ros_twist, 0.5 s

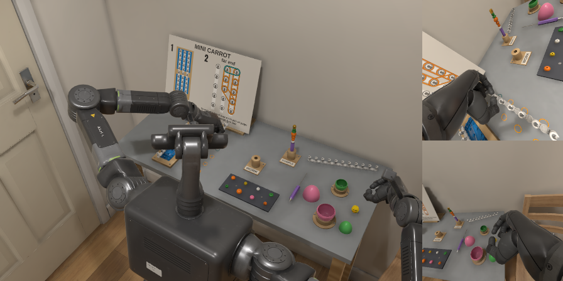R 424 -334 221, 13 70 -71, 98 -17 0, 0, tips 18 36 106, 19 58 107, 6 43 75, -10 40 66, -22 39 60. L 501 244 75, 0 0 -100, -83 56 0, 0, tips 18 -34 106, 19 -55 108, 7 -44 65, -10 -42 58, -22 -41 53. Base. Camera -407 -428 1132, 58 44 -69, 55 -83 -5

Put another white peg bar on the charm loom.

right_twist: {linear: {x: 0.000, y: -0.001, z: 0.000}, angular: {x: 0.00, y: 0.00, z: 0.00}}
right_gripper: {position: 0.000}
right_thumb: {thumb_x: 0.000, thumb_y: 0.000, thumb_z: 0.000}
right_index: {index_x: 0.000, index_y: 0.000, index_z: 0.000}
right_middle: {middle_x: 0.000, middle_y: 0.000, middle_z: 0.000}
right_ring: {ring_x: 0.000, ring_y: 0.000, ring_z: 0.000}
right_little: {little_x: 0.000, little_y: 0.000, little_z: 0.000}
left_twist: {linear: {x: -0.025, y: 0.215, z: -0.009}, angular: {x: 0.00, y: 0.00, z: 0.00}}
left_gripper: {position: 0.000}
left_thumb: {thumb_x: 0.002, thumb_y: -0.004, thumb_z: -0.004}
left_index: {index_x: 0.002, index_y: 0.007, index_z: -0.004}
left_middle: {middle_x: 0.000, middle_y: -0.002, middle_z: -0.002}
left_ring: {ring_x: 0.001, ring_y: -0.002, ring_z: -0.004}
left_little: {little_x: 0.000, little_y: -0.002, little_z: -0.002}
cmd_vel: {linear: {x: 0.000, y: 0.000}, angular: {z: 0.000}}
